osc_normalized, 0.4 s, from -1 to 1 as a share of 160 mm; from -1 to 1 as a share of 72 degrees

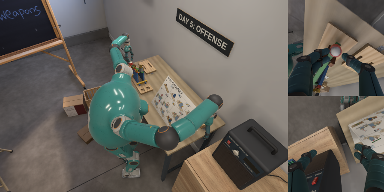R 471 -254 352, -1 0 -100, 0 100 0, 96, tips 0 -59 145, 12 55 146, -12 55 146. L 91 739 118, 13 -38 -92, 66 72 -20, 29, tips 0 23 146, 12 -24 147, -12 -23 147. Base. Camera 105 -731 1204, 6 66 -75, 100 -9 -1

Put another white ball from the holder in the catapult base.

[0.026, -0.021, -0.097, 0.000, 0.000, 0.000, -0.07, 0.000, 0.060, -0.001, 0.000, -0.093, -0.002, 0.000, -0.093, -0.002, -0.002, 0.022, 0.122, 0.107, -0.023, -0.160, 0.51, 0.000, 0.009, 0.000, 0.000, 0.009, 0.000, 0.000, 0.000, 0.000, 0.000, 0.000, 0.000]
